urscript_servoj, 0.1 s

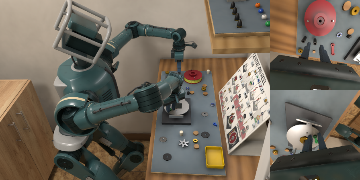R joints 114 7 -118 95 -55 56 -50, 393 60 64, -12 21 -97, -85 -52 -1, 19. L joints 91 72 -86 103 92 -95 31, 432 380 87, 0 -1 -100, -1 -100 1, 30. Torso joints 292. Base. Camera 452 -965 976, -17 78 -60, 99 13 -11
servoj([1.9833, 0.1180, -2.0533, 1.6541, -0.9582, 0.9734, -0.8725]) # right
rq_move(210) # right
servoj([1.5853, 1.2531, -1.4999, 1.7899, 1.6011, -1.6513, 0.5329]) # left
rq_move(184) # left
set_torso([0.292])
set_base([0.000, 0.000, 0.0000])

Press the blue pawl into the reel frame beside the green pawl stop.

servoj([2.0072, 0.1312, -2.0410, 1.6494, -0.9403, 0.9936, -0.8470]) # right
